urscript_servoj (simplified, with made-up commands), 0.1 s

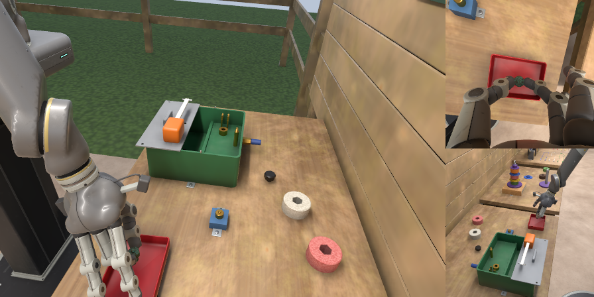R joints 58 46 18 115 10 5 20, 505 -331 83, 35 -3 -94, 15 -98 9, 16, tips 0 -21 175, 30 94 176, 0 17 177, -30 102 174. Torso joints 882. Base. Camera 693 -637 565, -6 82 -58, 99 12 6
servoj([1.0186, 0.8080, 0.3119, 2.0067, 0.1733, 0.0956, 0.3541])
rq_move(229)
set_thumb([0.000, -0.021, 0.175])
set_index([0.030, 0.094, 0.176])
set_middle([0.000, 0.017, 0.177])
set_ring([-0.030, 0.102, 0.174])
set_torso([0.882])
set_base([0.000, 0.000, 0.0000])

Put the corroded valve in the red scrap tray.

servoj([1.0182, 0.8224, 0.3111, 2.0042, 0.1748, 0.0821, 0.3547])
rq_move(254)
set_thumb([0.000, -0.004, 0.168])
set_middle([0.000, -0.007, 0.166])
set_ring([-0.030, 0.107, 0.170])
set_base([0.000, 0.000, 0.0002])
